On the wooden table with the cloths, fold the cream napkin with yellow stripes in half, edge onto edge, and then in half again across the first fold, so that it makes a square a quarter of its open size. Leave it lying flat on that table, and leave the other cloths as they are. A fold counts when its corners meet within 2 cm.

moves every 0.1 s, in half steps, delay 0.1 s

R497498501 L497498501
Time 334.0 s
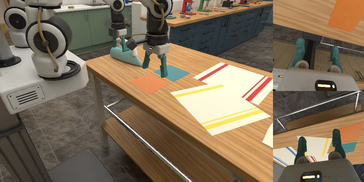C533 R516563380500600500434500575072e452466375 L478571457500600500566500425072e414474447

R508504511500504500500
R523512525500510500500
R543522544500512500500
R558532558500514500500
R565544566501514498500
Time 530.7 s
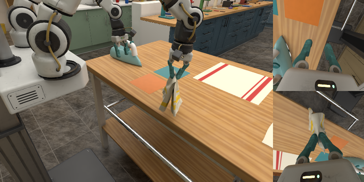C533 R535572386490599495401490512001e476476382 L482579457513598489424503434034e414478462

hold
R495498497500498500500
R484498488499486497500
R471498477501472494500
R457498465501462498500
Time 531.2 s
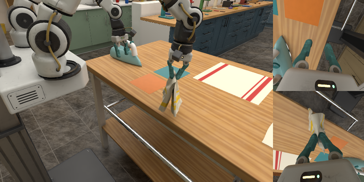C533 R534573385490599495401491508001e475475382 L482579457513598489424503434034e414478462

R448498456500460504500
R442500451498460508500
R439500447497460510500
R441498448496462512500
R444498452495462515500
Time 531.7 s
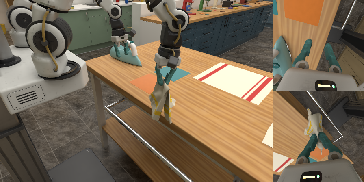C533 R520573373489599491405487470001e465470376 L482579457513598489424503435034e414478462

R448498456494460517500
R452498461493460519500
R459498466495462520500
R469498473497466519500
R483498485498478513500
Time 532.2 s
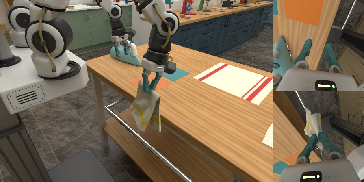C533 R509573363480596483422474444001e462468375 L482579457513598489424503435034e414478462

hold
R497498501
hold
hold
hold
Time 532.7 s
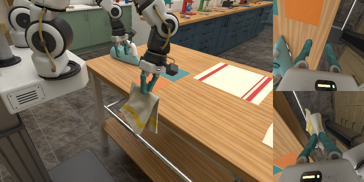C533 R507573361476595480429469437001e463469375 L482579457513598489424503434034e414478462

hold
hold
hold
hold
hold
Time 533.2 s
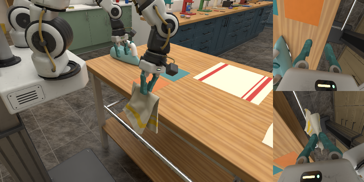C533 R508573361476595480429469437001e463469375 L482579457513598489424503435034e414478462

hold
hold
hold
hold
hold
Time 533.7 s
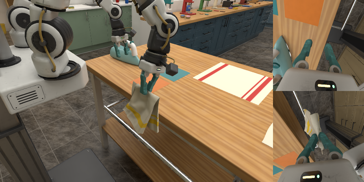C533 R508573361476595480429469437001e463469375 L482579457513598489424503435034e414478462

hold
hold
hold
hold
hold
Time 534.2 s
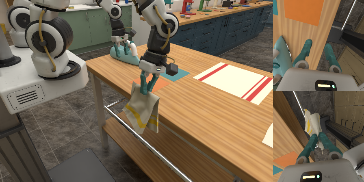C533 R508573361476595480429469437001e463469375 L482579457513598489424503435034e414478462

hold
hold
hold
hold
hold
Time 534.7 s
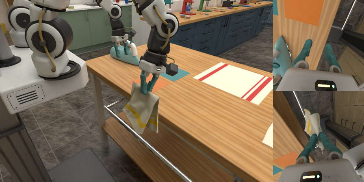C533 R508573361476595480429469437001e463469375 L482579457513598489424503435034e414478462

hold
hold
hold
hold
hold
hold
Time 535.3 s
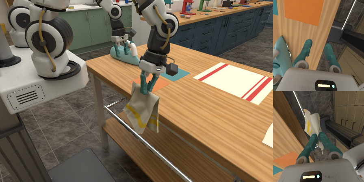C533 R508573361476595480429469437001e463469375 L482579457513598489424503434034e414478462

hold
hold
hold
hold
hold
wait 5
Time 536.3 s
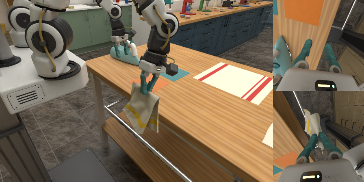C533 R508573361476595480429469437001e463469375 L482579457513598489424503434034e414478462

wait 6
R496522500502500496500
R496550500504500496500
R497576501505500494500
R501588503505500494500
R505592507504500491500
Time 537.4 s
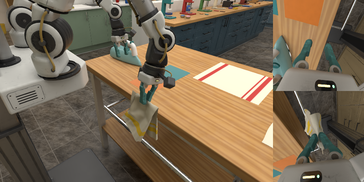C533 R507585361479596482428472436001e469471375 L482579457514598489425503434034e414478462

R514590516504500491500
R530580530506500492500
R546566543506500492500
R559544556506500492500
R567526562506500492500
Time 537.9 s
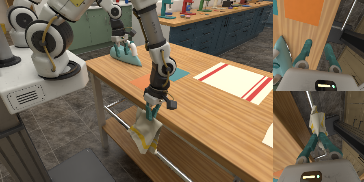C533 R515606368484598487427479435001e486484376 L482579457514598489425503434034e414478462

R572514567506498492500
R572506567506500492500
R574502568506500492500
R572500567506500492500
R574498568506500492500
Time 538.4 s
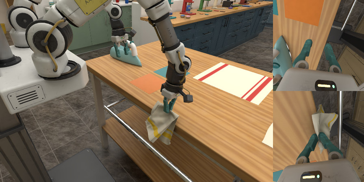C533 R536609387490599492426487434001e495495382 L482579457514598489425503434034e414478462

R574498568506500492500
R574498568506500492500
R572500567504500491500e518548531
R565500562504500491500e516550530
R559500556506500492500
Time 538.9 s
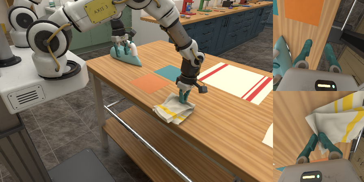C533 R553610402495600496425493434001e499503387 L482579457514598489425503434034e414478462

R546500543506500492500
R534498530506500492500
R518498518
hold
hold
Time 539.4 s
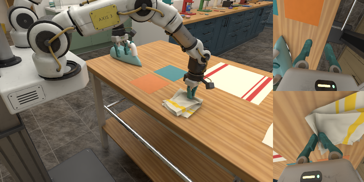C533 R562611410500600500425500434001e501512390 L482579457514598489424503434034e414478462

hold
hold
R498496499500500500524
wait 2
R496498500
hold
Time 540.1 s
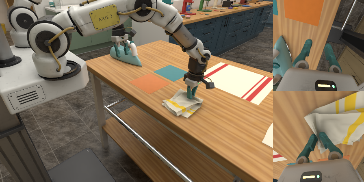C533 R562610410500600500425500434024e501512390 L482579457513598489424503434034e414478462

hold
R496488498
R497472496
R495456487
R490448471
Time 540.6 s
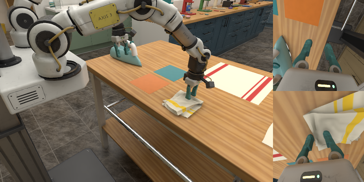C533 R562608410500600500425500434025e501510390 L482579457513598489424503434034e414478462

R485454450500498500500
R483470431
R485486428
R486496437500500500500
R489500459
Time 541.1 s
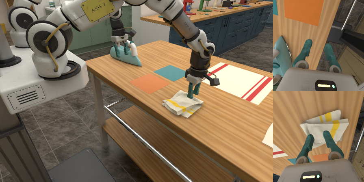C533 R560600397500600500425500433025e498500383 L482579457513598489424503435034e414478462

R492500480
hold
hold
hold
L511508479500492500538
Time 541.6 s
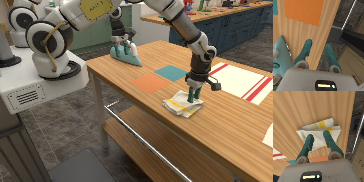C533 R558600391500600500425500433025e497499380 L482579457513598489425503434034e414478462

L524520456499482502500
L538530432499478502500
L547536418498478499500
L551540411498478499500
L549540410498478499500
